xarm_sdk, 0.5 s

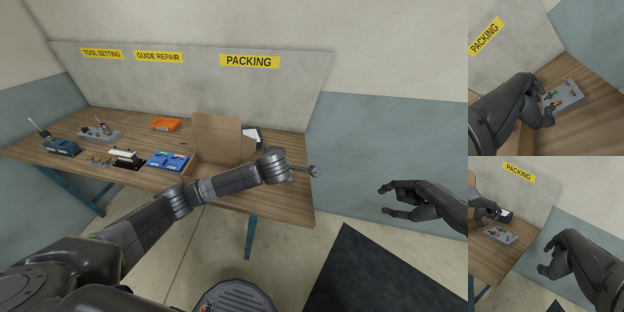R 382 -306 201, 36 34 -87, 91 8 41, 19, tips 15 23 125, 15 70 126, 6 44 74, -10 40 66, -21 39 60. L 514 -40 120, 28 -6 -96, -96 1 -29, 18, tips 17 -24 107, 17 -70 108, 6 -44 74, -10 -41 66, -22 -39 60. Base. Head 14 42. Camera 84 18 561, 70 18 -69, 24 -97 -1
right.set_servo_cartesian([381.6, -306.4, 200.7, 154.8, -16.2, 102.3])
right.set_gripper_position(165)
right.move_thumb(15.0, 23.3, 124.5)
right.move_index(15.0, 70.4, 125.6)
right.move_middle(6.1, 43.5, 74.3)
right.move_ring(-10.0, 40.0, 66.2)
right.move_little(-21.5, 39.4, 59.8)
left.set_servo_cartesian([513.7, -39.6, 120.3, -163.4, -3.2, -91.6])
left.set_gripper_position(159)
left.move_thumb(16.6, -23.8, 106.6)
left.move_index(17.0, -69.9, 107.7)
left.move_middle(6.3, -43.6, 74.3)
left.move_ring(-10.0, -40.6, 66.4)
left.move_little(-21.6, -38.5, 59.8)
base.move(0.0, 0.0, 0.0)
head.move(13.9, 42.1)

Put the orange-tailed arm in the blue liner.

right.set_servo_cartesian([382.3, -306.6, 200.6, 154.7, -16.2, 102.3])
right.set_gripper_position(167)
right.move_thumb(15.1, 23.2, 124.5)
right.move_index(14.7, 70.7, 125.7)
right.move_middle(5.7, 43.5, 74.6)
right.move_ring(-10.0, 40.0, 65.5)
right.move_little(-21.1, 39.7, 59.9)
left.set_servo_cartesian([562.6, -5.9, 44.5, -175.7, 7.0, -89.7])
left.set_gripper_position(160)
left.move_thumb(16.7, -24.3, 106.9)
left.move_index(16.6, -69.7, 107.9)
left.move_middle(6.3, -43.6, 74.5)
left.move_ring(-10.0, -40.6, 66.5)
left.move_little(-21.4, -38.5, 59.7)
